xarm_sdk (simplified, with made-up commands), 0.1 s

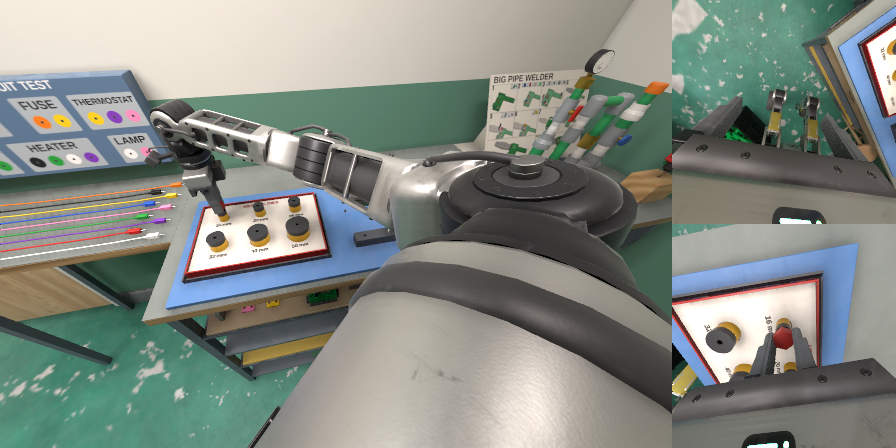R 588 -233 839, 0 0 -100, 80 -59 0, 24. L 361 135 1057, 0 0 -100, 0 -100 0, 110. Base. Head -53 46. Camera 88 -65 1214, 42 -56 -72, -80 -60 0
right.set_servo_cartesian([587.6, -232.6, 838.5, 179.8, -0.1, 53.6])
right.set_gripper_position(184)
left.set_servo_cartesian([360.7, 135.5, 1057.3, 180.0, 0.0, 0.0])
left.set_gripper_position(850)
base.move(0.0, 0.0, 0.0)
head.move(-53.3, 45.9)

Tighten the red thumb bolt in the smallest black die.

right.set_servo_cartesian([587.2, -231.8, 838.5, 179.8, -0.1, 53.6])
right.set_gripper_position(0)
left.set_servo_cartesian([360.5, 135.7, 1057.3, 180.0, 0.0, 0.0])
base.move(-0.1, 0.0, 0.0)
head.move(-53.2, 45.8)
